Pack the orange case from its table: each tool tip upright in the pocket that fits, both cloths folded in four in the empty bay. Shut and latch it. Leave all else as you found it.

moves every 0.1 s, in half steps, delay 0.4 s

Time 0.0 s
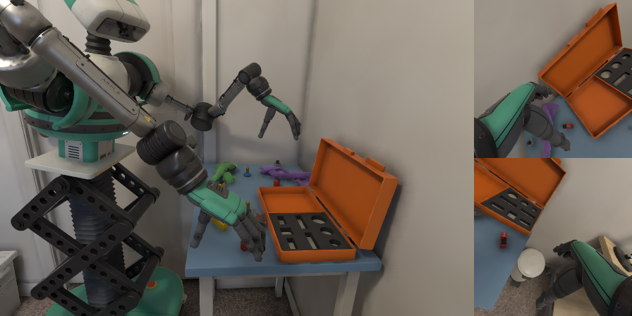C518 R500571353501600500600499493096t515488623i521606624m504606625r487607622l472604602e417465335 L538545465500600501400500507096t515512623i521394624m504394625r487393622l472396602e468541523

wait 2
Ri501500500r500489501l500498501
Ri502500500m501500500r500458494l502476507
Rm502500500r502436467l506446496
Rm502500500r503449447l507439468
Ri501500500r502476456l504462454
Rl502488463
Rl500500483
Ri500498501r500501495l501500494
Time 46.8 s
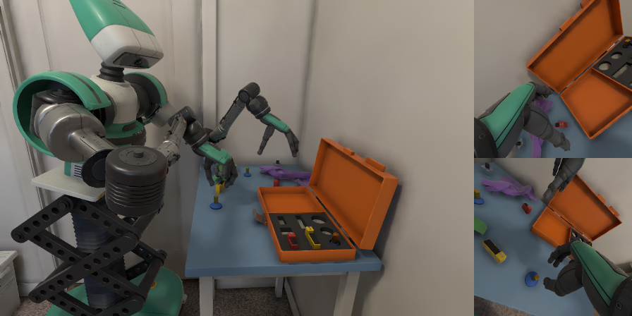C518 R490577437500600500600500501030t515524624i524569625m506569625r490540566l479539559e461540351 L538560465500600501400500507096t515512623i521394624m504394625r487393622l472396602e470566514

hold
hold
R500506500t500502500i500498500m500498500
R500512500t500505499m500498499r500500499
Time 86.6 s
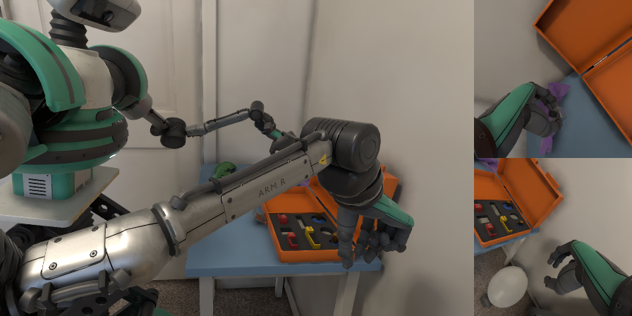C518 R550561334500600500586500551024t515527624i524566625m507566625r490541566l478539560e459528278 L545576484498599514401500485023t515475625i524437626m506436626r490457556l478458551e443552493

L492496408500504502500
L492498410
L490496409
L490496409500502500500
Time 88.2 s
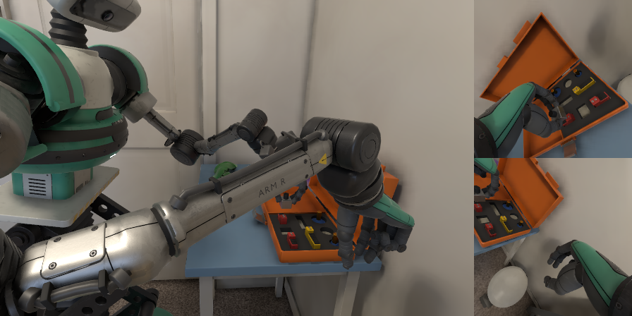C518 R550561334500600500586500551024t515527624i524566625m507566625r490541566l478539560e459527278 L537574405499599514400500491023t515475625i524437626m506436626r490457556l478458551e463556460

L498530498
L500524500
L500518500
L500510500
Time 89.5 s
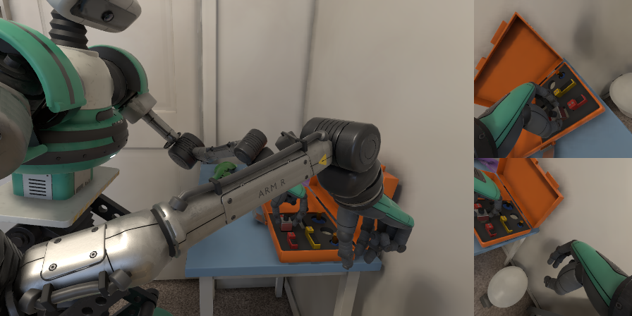C518 R550561334500600500586500551024t515527624i524566625m507566625r490541566l478539560e459528278 L536584397499599513400500492023t515475625i524437626m506436626r490457556l478458551e462558454

hold
hold
L500500500500496500500
L500500500500492500500
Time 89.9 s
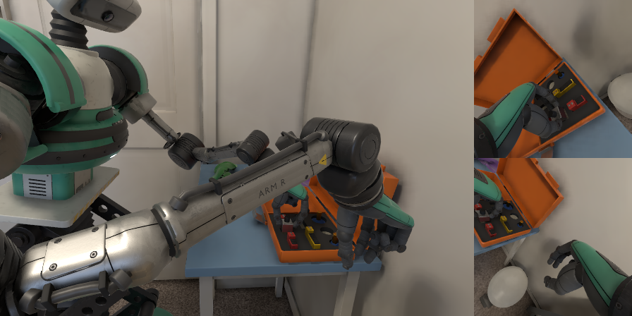C518 R550561334500600500586500551024t515527624i524566625m507566625r490541566l478539560e459528278 L537586397498599512400498492023t515475625i524437626m506436626r490457556l478458551e462558454

L500504500
L500506500
L500508500
L500508500
L500508500
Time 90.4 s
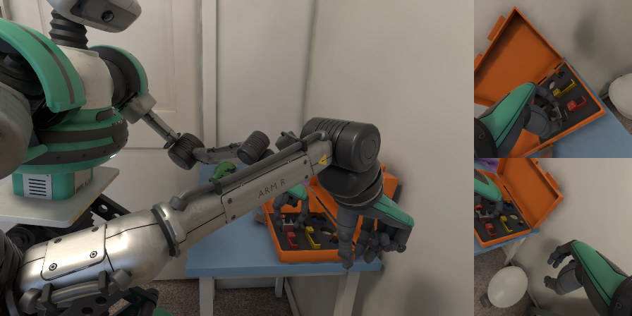C518 R550561334500600500586500551024t515527624i524566625m507566625r490541566l478539560e459528278 L537586397497599512401499489023t515475625i524437626m506436626r490457556l478458551e462558453

L498510500
hold
hold
hold
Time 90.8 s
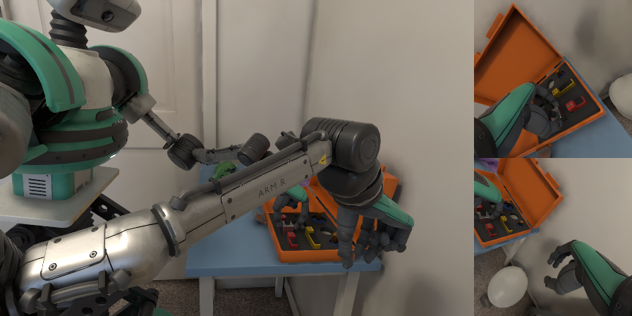C518 R550561334500600500586500551024t515527624i524566625m507566625r490541566l478539560e459528278 L537587397497599511401499488023t514475625i524437625m506436626r490457556l478458551e462558453

L500502498
L500500498
L500498498t504481495i499509498
L498494500
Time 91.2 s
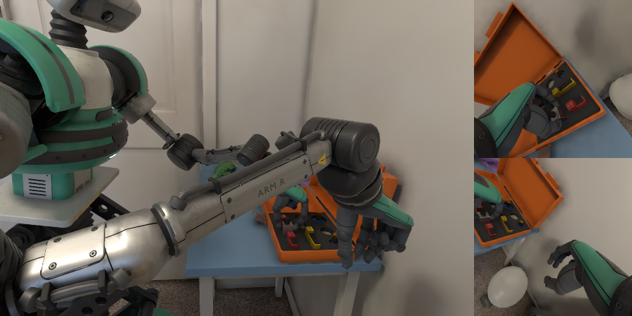C518 R550561334500600500586500551024t515527624i524566625m507566625r490541566l478539560e459528278 L537588397498599511401499488023t513475624i524437625m506436626r490457556l478458551e462559453

L498492500500502500500
L498494500
hold
hold
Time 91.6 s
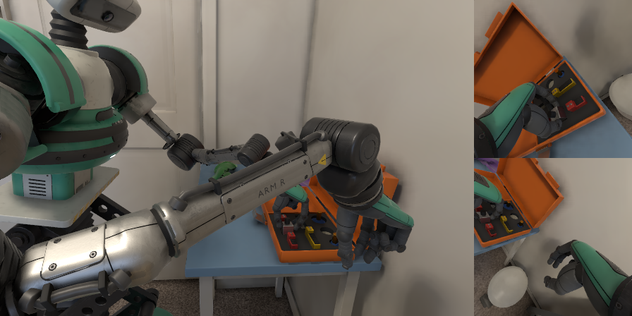C518 R550561334500600500586500551024t515527624i524566625m507566625r490541566l478539560e459528278 L537587397497599512401499488023t514475624i524437626m506436626r490457556l478458551e462558453

hold
L500500498504500502500
L498500498508500501500
L498500498
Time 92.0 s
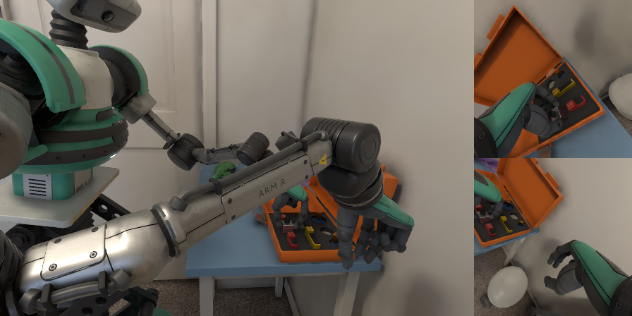C518 R550561334500600500586500551024t515527624i524566625m507566625r490541566l478539560e459528278 L537586397497599511401499489023t515474625i524437626m506436626r490457556l478458551e462558453

L498504500
L498506500
hold
hold
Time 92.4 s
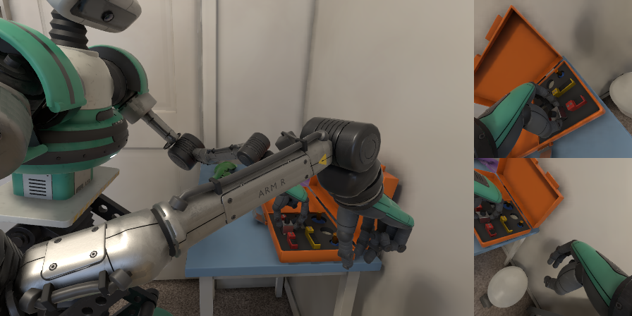C518 R550561334500600500586500551024t515527624i524566625m507566625r490541566l478539560e459528278 L537586397497599514401499489023t515474625i524437626m506436626r490457556l478458551e463558453

L500500500
L500496500
hold
L500494502
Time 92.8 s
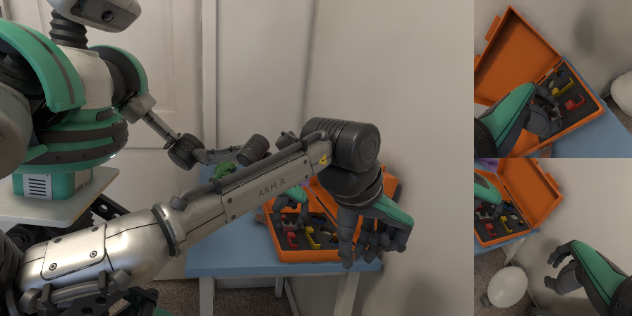C518 R550561334500600500586500551024t515527624i524566625m507566625r490541566l478539560e459528278 L537587397497599515401499489023t515474624i524437626m506436626r490457556l478458551e463558452

hold
L500498502
L500502500
L500504500
L498504500
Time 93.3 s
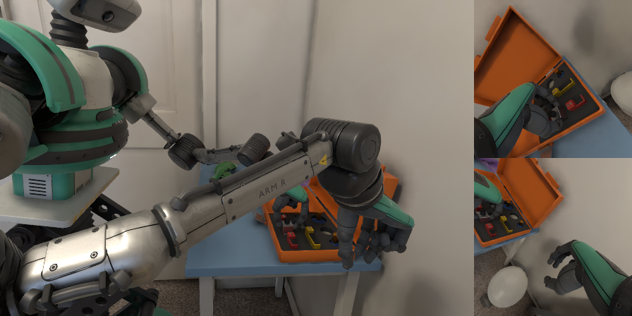C518 R550561334500600500586500551024t515527624i524566625m507566625r490541566l478539560e459528278 L537586397497599515401499489023t515474625i524437626m506436626r490457556l478458551e463558452

L498504500
hold
L500504502
hold
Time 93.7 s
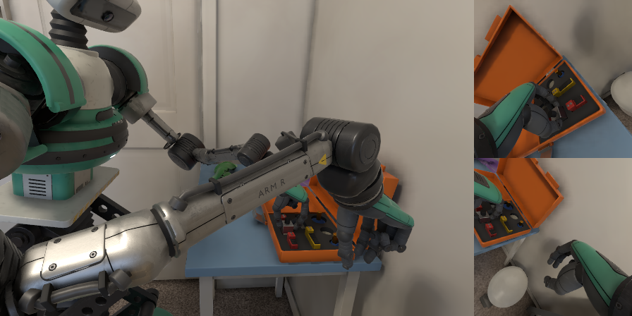C518 R550561334500600500586500551024t515527624i524566625m507566625r490541566l478539560e459528278 L537587397497599515401499489023t515474624i524437626m506436626r490457556l478458551e463558452

hold
L500500502
L500498502
L500494500
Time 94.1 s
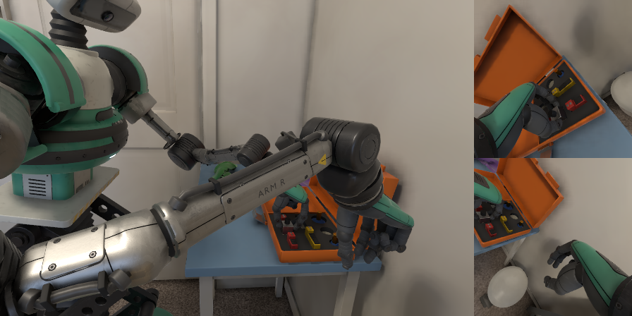C518 R550561334500600500586500551024t515527624i524566625m507566625r490541566l478539560e459528278 L537587397497599515401499489023t515474624i524437626m506436626r490457556l478458551e463558452

L500492500
L500490500
L498492500
hold
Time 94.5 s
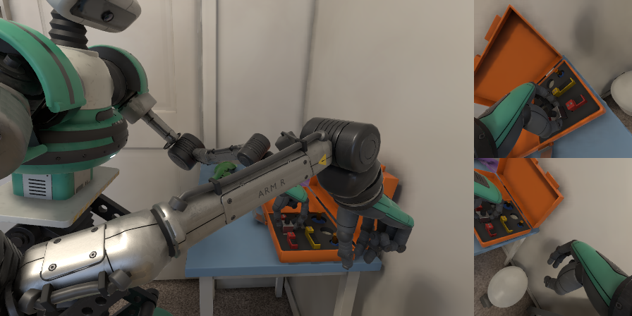C518 R550561334500600500586500551024t515527624i524566625m507566625r490541566l478539560e459528278 L537587397497599515401498489023t515474624i524437626m506436626r490457556l478458551e463558452

L500498500
Li498511497
hold
hold
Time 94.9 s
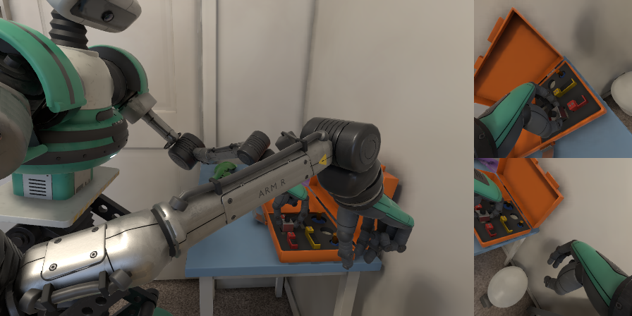C518 R550561334500600500586500551024t515527624i524566625m507566625r490541566l478539560e459528278 L537585397497599515401499489023t515474624i524437626m506436626r490457556l478458551e463558452

L500500498
L500502498
L500504498
L500504500
L500502500
hold
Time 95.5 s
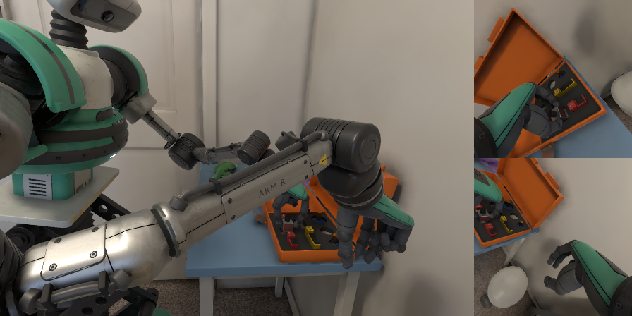C518 R550561334500600500586500551024t515527624i524566625m507566625r490541566l478539560e459528278 L537585397497599515401499489023t515474624i524437626m506436626r490457556l478458551e463558452

hold
L498500500
L498502500
L500504500
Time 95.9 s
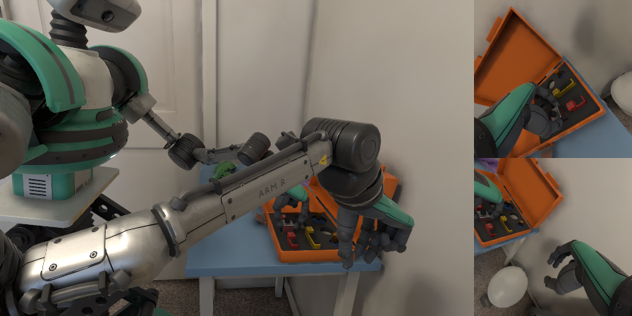C518 R550561334500600500586500551024t515527624i524566625m507566625r490541566l478539560e459528278 L537586397497599515401499489023t515474624i524437626m506436626r490457556l478458551e463558452

L500504500
L498504500
L498506500
hold
hold
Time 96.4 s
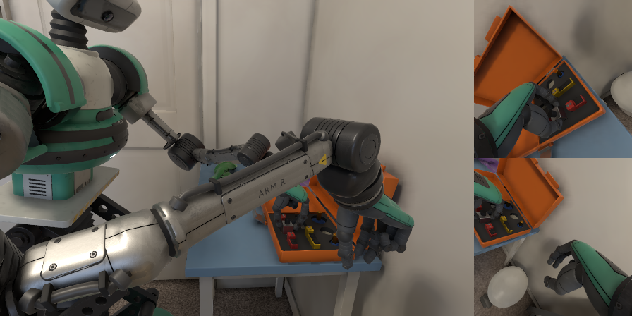C518 R550561334500600500586500551024t515527624i524566625m507566625r490541566l478539560e459528278 L537587397497599515401499489023t515474624i524437626m506436626r490457556l478458551e463558452

L500502502
L500500502e505494506
L500498502
L500494502
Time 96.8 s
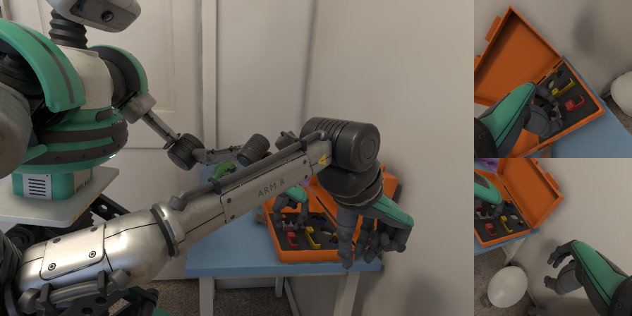C518 R550561334500600500586500551024t515527624i524566625m507566625r490541566l478539560e459528278 L537587397497599515401499489023t515474624i524437626m506436626r490457556l478458551e463558452

hold
L498496502
hold
hold
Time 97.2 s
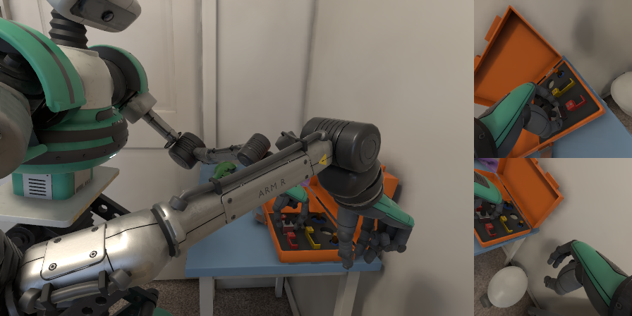C518 R550561334500600500586500551024t515527624i524566625m507566625r490541566l478539560e459528278 L537587397497599515401498489023t515474624i524437626m506436626r490457556l478458551e463557453

hold
L502498500
L502500500
hold
L500502500
L500502500
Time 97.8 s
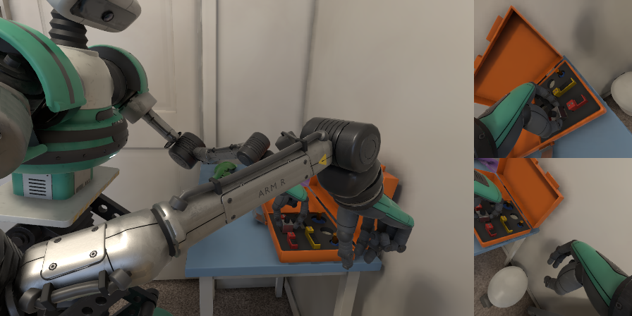C518 R550561334500600500586500551024t515527624i524566625m507566625r490541566l478539560e459528278 L537586397497599515401499489023t515474624i524437626m506436626r490457556l478458551e463557453

L500504500
hold
L500502500
hold
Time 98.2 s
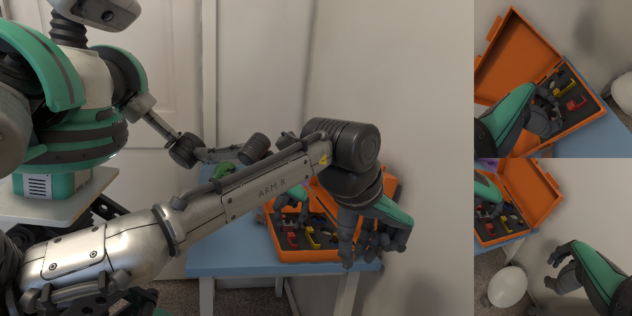C518 R550561334500600500586500551024t515527624i524566625m507566625r490541566l478539560e459528278 L537586397497599515401499489023t515474624i524437626m506436626r490457556l478458551e463557453

hold
hold
L498500500
L498504500
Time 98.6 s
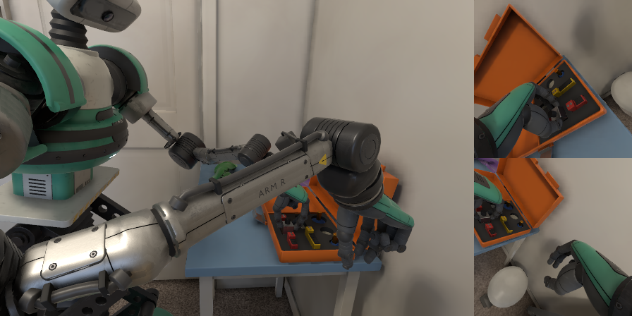C518 R550561334500600500586500551024t515527624i524566625m507566625r490541566l478539560e459528278 L538587397497599515401499489023t515474624i524437626m506436626r490457556l478458551e463557453

L500504500
L500504500
hold
hold
hold
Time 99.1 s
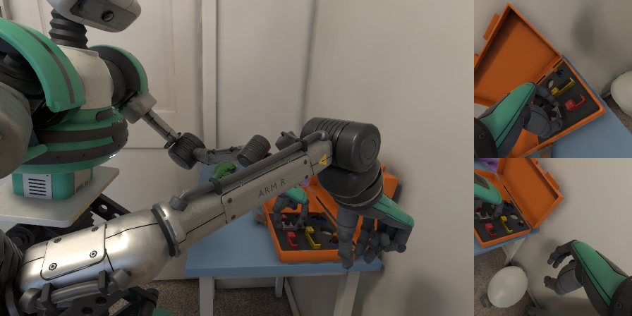C518 R550561334500600500586500551024t515527624i524566625m507566625r490541566l478539560e459528278 L537588397497599515401498489023t515474624i524437626m506436626r490457556l478458551e463558453

L500500500t501491498i499506498m500504498
Lt499500500i500501500m500501500
Lt500501500i500499500m500499500
Lt500501500i500498500m500498500
Lt500501500i500497500m500497500
Lt500502500i500497500m500497500
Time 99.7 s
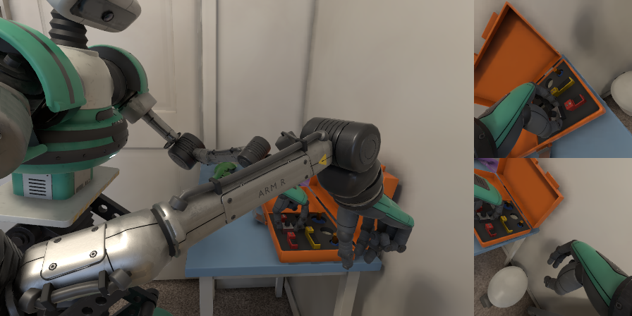C518 R550561334500600500586500551024t515527624i524566625m507566625r490541566l478539560e459528278 L538588397497599515401499489023t515474624i524437626m506436626r490457556l478458551e463558453

Lt500504500i500492500m500494500r500500503l501502502
Lt500501499i499494499r500501504l500501503
Li499497499r500503504l501502505
Lt500499500m500499499r500502505l500501504
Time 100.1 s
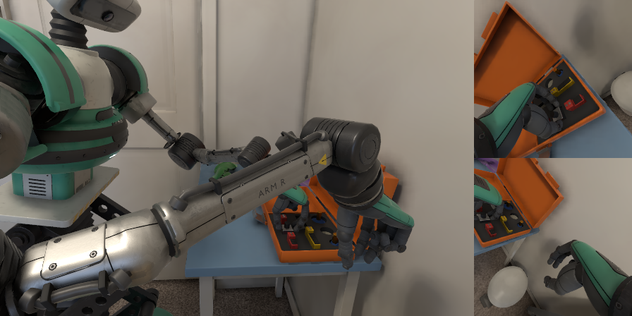C518 R550561334500600500586500551024t515527624i524566625m507566625r490541566l478539560e459528278 L538589397497599515401499489027t515477625i524435626m507434626r490457556l478458551e463558453

Lr500501505
Ll500500502
Lt500499500r500500502
Lr500500502l500500502
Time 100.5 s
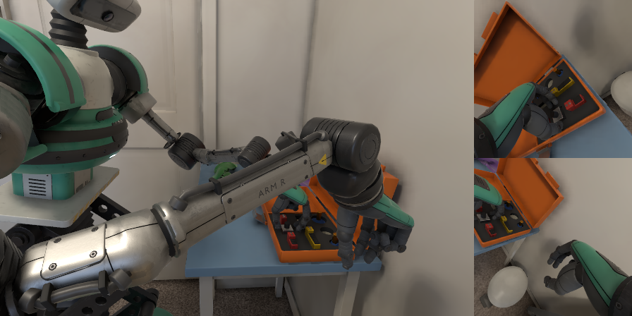C518 R550561334500600500586500551024t515527624i524566625m507566625r490541566l478539560e459528278 L538588397497599515401499489035t515478624i524428626m507428626r490459560l478460554e463558453

hold
L500494500t500498500i500501500l501501502
L500484500t501493498i500504499m500503499r500500499l501500500
L498468500t500498500i500501500m500501500r499500500l501500500
L498452502t500493499i500504500m500503500r500500499l500500499
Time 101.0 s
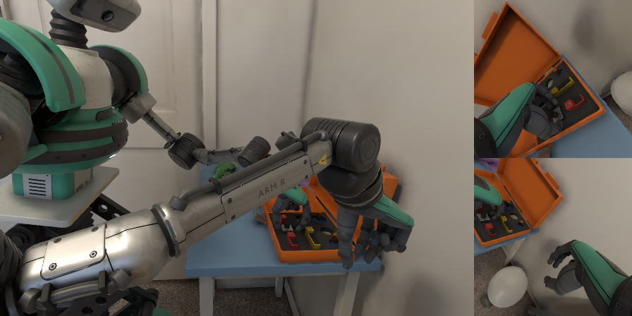C518 R550561334500600500586500551024t515527624i524566625m507566625r490541566l478539560e459528278 L538588397497599515401499489034t515478624i523428626m507428625r490460566l478460558e463558453

L499446510t499502501i500500501m500500501r500500501l500500501
L497452524t500498500i500502500m500501500r500499500l500500501
L491466547500496500500t500504501i500499500r500500501
L487480568498494498500
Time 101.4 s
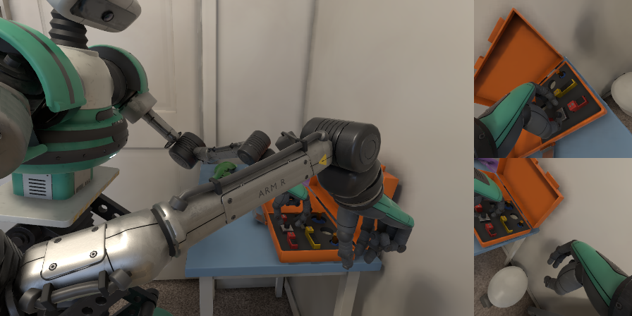C518 R550561334500600500586500551024t515527624i524566625m507566625r490541566l478539560e459528278 L537584397497599515401499489028t515474624i523431625m507430625r490460566l479461559e463557453

L485492582496494500500
L485496590496494500500e469506570
L486498592498492498500m500500501e467502570
L483498590498492498500
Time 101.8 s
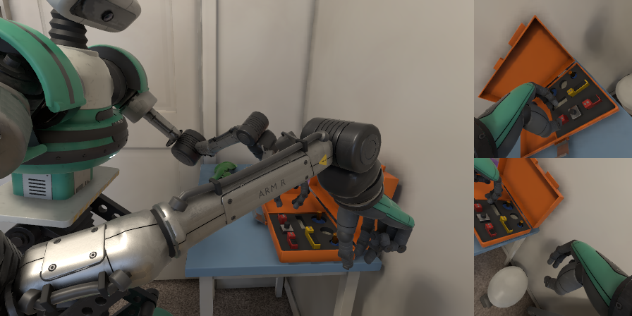C518 R550561334500600500586500551024t515527624i524566625m507566625r490541566l478539560e459528278 L536575404497599515401499487027t515474624i523432626m507431625r490460566l479461560e464555456

L483498590496492500500
L483496590496494500500
L483496590496494498500
L483498590496492498500
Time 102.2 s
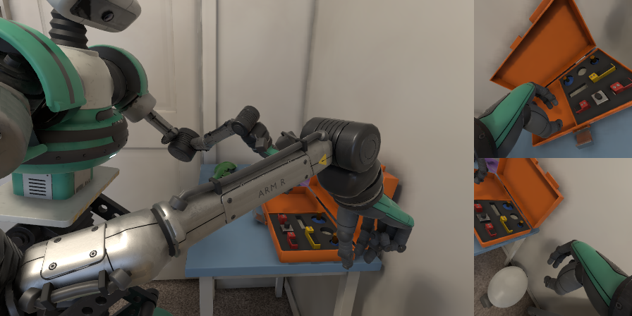C518 R550561334500600500586500551024t515527624i524566625m507566625r490541566l478539560e459528278 L533574423498599512402500482030t515476625i523431626m507431625r490460567l479461560e458557470

L483498590498492500500
L483498590498494500500e452480555
L486498592496494498500e450476556
L484498592496492498500e447476550
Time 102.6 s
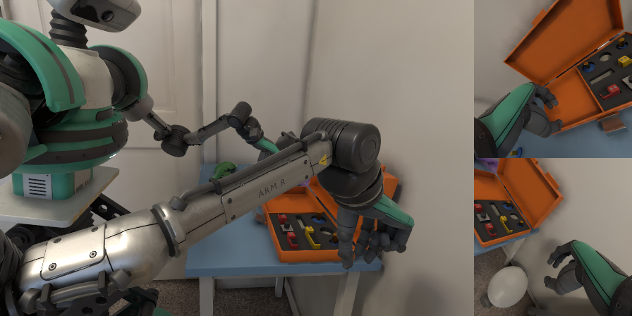C518 R550561334500600500586500551024t515527624i524566625m507566625r490541566l478539560e459528278 L529573443498600508403500478030t515476625i523431626m507431626r490460567l479461560e448557483

L483498590496492498500
L483496590498492498500
L483498590498492500500
L483498590496494500500
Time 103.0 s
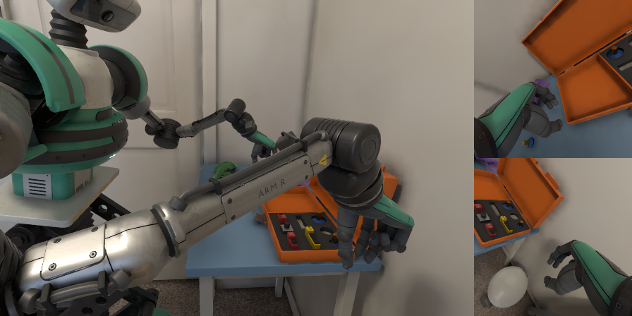C518 R550561334500600500586500551024t515527624i524566625m507566625r490541566l478539560e459528278 L526573462499600505404500473030t515476625i523431626m507431626r490460567l479461560e437554495

L483498590496494498500
L483500588498494498500
L482508578498494498500
L481518564498494500500
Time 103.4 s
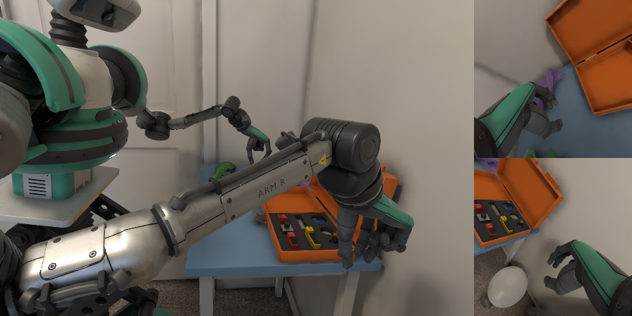C518 R550561334500600500586500551024t515527624i524566625m507566625r490541566l478539560e459528278 L522572481499600503405500468030t515476625i523431626m507431626r490460567l479461560e425548504

L479526550
L480532540
L483530530
L488522519
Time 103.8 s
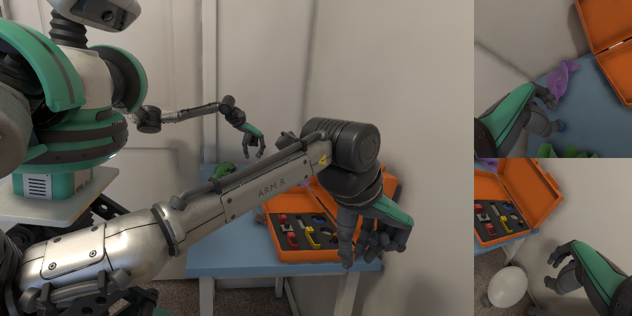C518 R550561334500600500586500551024t515527624i524566625m507566625r490541566l478539560e459528278 L519573499500600500407500464030t515476625i523431626m507431626r490460567l479461560e415543509

L493512511
hold
hold
hold
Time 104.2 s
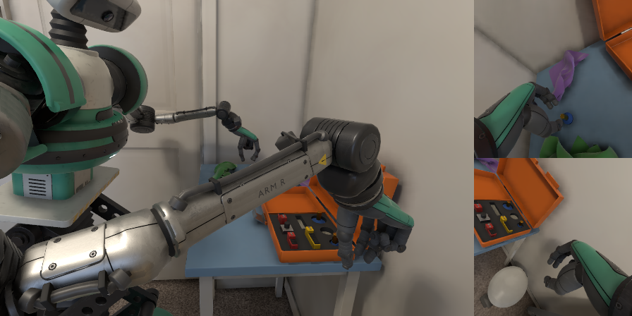C518 R550561334500600500586500551024t515527624i524566625m507566625r490541566l478539560e459528278 L515579506500600499407500463030t515476625i523431626m507431626r490460567l479461560e409543509

L500506498t500499500i500501500m500501500
L502514496
L501522494
L501528494t500499500
L500530496
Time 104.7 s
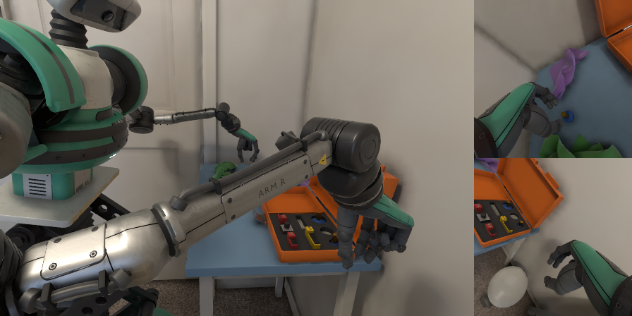C518 R550561334500600500586500551024t515527624i524566625m507566625r490541566l478539560e459528278 L514581507500600500407500463030t515476625i523431626m507431626r490460567l479461560e407543509

L500528498
L500520500e496502498
L498514500e498498500
hold
